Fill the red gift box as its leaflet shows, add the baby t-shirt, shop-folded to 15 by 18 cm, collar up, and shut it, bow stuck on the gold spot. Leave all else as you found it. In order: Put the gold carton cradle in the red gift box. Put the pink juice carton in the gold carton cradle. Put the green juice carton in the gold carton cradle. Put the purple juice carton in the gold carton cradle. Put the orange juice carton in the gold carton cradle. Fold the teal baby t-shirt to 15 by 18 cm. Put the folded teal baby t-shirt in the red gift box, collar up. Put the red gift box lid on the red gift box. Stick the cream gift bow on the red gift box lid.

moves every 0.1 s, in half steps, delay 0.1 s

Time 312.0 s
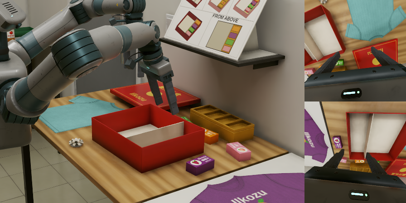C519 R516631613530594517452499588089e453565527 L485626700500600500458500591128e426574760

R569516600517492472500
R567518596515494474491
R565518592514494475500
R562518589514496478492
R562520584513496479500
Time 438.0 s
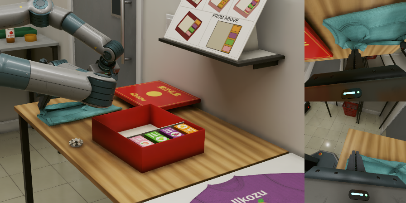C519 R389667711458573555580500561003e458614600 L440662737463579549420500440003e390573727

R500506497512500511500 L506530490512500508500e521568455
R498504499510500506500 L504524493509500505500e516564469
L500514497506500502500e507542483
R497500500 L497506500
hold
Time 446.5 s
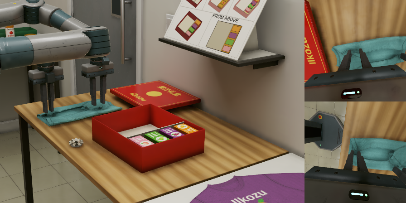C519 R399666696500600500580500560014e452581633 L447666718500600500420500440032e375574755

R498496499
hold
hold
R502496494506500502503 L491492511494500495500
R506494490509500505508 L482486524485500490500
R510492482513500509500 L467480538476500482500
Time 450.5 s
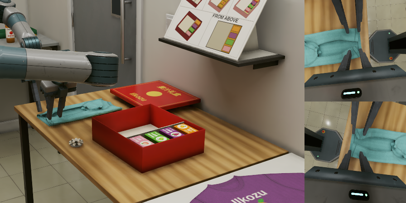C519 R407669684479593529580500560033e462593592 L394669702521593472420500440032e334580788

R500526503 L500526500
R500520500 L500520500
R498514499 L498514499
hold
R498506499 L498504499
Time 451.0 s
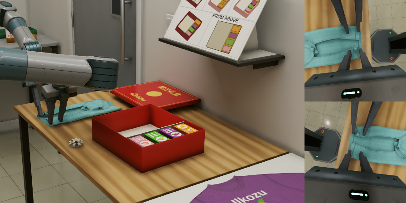C519 R407674685479593529580500560033e461596592 L395674703521593471420500440032e334584788

hold
hold
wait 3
R501502498500500500497 L500504500500500500497
R503502500500500500493 L502504501500500500493
R504502501 L503504503
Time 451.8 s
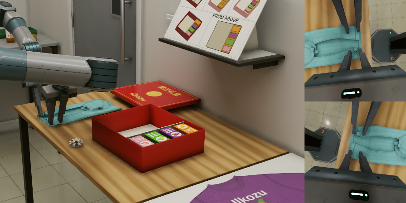C519 R407674685479593529580500560026e461596592 L395674703522593471420500440026e334584788

R503502503500500500496 L503504503500500500497
R503502503 L503504503
R503502503500500500496 L503504503500500500495
R503502503 L503504503
R503502503498500499496 L503504503500500500497
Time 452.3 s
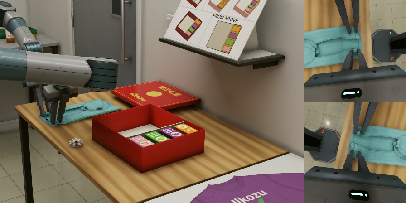C519 R408674685478593529580500560018e461597592 L396674703522593471420500440018e334584788

hold
R502502501500500500496 L503504503500500500495
R502502501500500500500
R502502501500500500497 L503504503500500500497
R503502503
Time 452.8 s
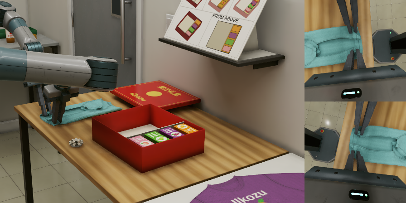C519 R409674686479593529580500560008e461596592 L396674704522593471420500440007e334584788

R503502503500500500497 L502504504502500501497
R503502503
R504502501 L503504503502500501503
hold
hold
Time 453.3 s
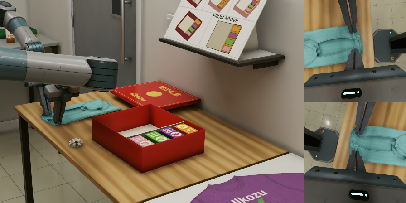C519 R409674686478593529580500560005e461596592 L397674704521593471420499440004e334584788

R500502500500500500509 L500504500501500498500
R500502500500500500504 L500504500501500498497
R500502500500500500504
R500502500500500497504 L499502502
hold
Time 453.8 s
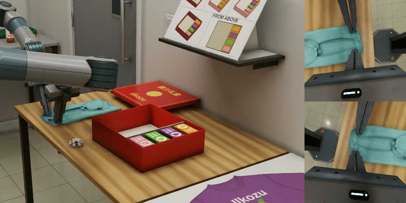C519 R409674686478593529580500560005e461596592 L397674704522593471420500440003e334584788

hold
R500502500500500500500 L500504500500500500504
hold
hold
hold
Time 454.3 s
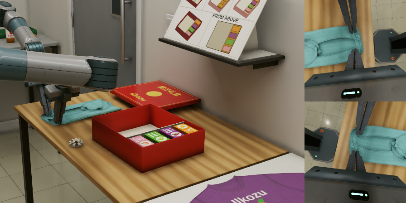C519 R409674687478593529580500560005e461596593 L397674704522593471420500440004e334584788

hold
R502490501 L500492503
R503478503 L503480503e501482498
R506462505e502470504 L506462505e498468499
R509450505 L509450505
R513444509499502502500 L513442509499500502500
R518444513496502505500 L518444513498500506500
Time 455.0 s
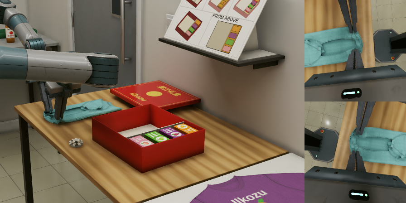C519 R411668688479593529580500560005e462591593 L398668706522593471420500440004e333578788

R524448518495500506500 L524448518496500507500
R527450521493500508500 L528452519493500508500
R530454524493500508500 L530454524493500508500
R531456525495500509500 L533456523493500508500
R533460526496500507500 L533460523493500508500
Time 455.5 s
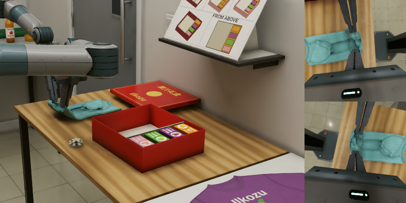C519 R416658691475593525580506560005e462586595 L404658710517593468420494440004e333574788

R536464526496500507500 L536464526493500508500e511488494
R537466527493500508500 L537468527493500508500e515492492
R539470529493500508500 L540470530496500507500
R540474530493500508500 L540474530496500507500
R542480531493500508500 L542478531495500509500
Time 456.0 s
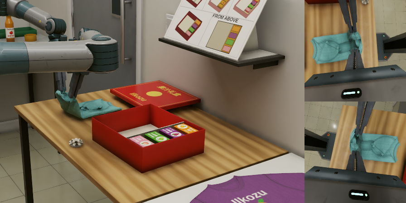C519 R424650697469593521579513559005e461583600 L411651716511592464421487441004e334571786

R542484531495500509500 L543486533493500508500
R543492533495500509500 L543492533493500508500
R543496533493502508500 L543496533493498508500
R543500533493500508500 L543498530495500509500
R537500527495500506500 L537500527496500507500
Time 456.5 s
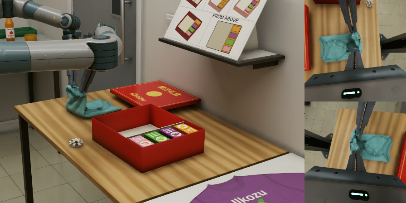C519 R435648705462591516578522558005e460584610 L422648724505591459422478441004e341574783

R528502519496500505500 L528502519496500505500
R515500510e493498526 L515502510
hold
L500498500500500500500
hold
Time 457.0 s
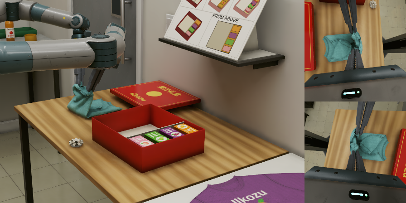C519 R440648709459590514577526558005e459584614 L427648727503590457423474442003e344577782

hold
hold
hold
R498500499
R500500500
hold
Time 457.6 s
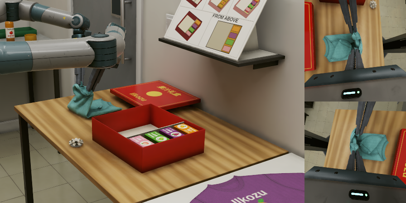C519 R440648709460590514577526558005e459584614 L427648727502590457423474442003e344577782

hold
hold
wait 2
R505500504499500502500 L505500504499500502500
R513504509496500505500 L513504509498500506500e523504486
R522510517496500507500 L522510517496500507500
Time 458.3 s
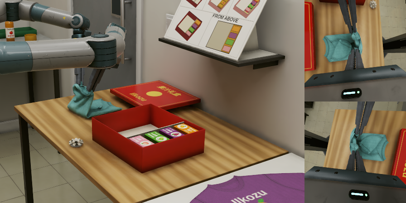C519 R440648709459590514577526558005e459584615 L427648727502590457423474442003e345577782

R530514521493500508500 L530514521495500509500
R533518523495500506500 L533518523495500506500
R531520522495500506500 L533520523495500506500
R530526521496500505500 L530524524496500505500
R528528522497500503500 L530528521
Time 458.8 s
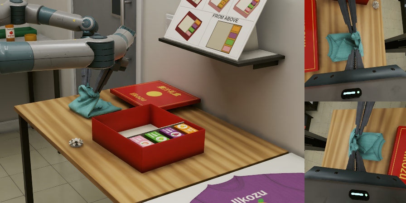C519 R447652715454588510575533557004e455588626 L434652733497588453424467444003e353581776

R528532519497500503500 L527534518497500503500
R525536520 L524536518499500504500
R524538515497502503500 L522538517499498504500
R519538514 L521538516499498504500
R515534510499500502500 L516534512
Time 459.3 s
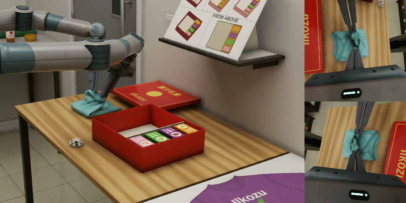C519 R453659719452587508575536556004e452592634 L440659737494587451425464444003e359587772

R510526506 L510526506
R505514504500500500500 L506514502
L500506500
R497500497
hold
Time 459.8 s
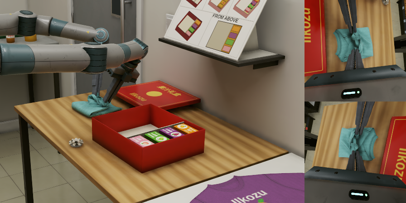C519 R455664721451587508574537556004e449596639 L442665739494587451426463444003e362590769

hold
hold
hold
hold
hold
R497496497
hold
hold
hold
R497498497
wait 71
R498502499500500500509 L498502499500500500510
R500506500500500500510 L502506501500500500508
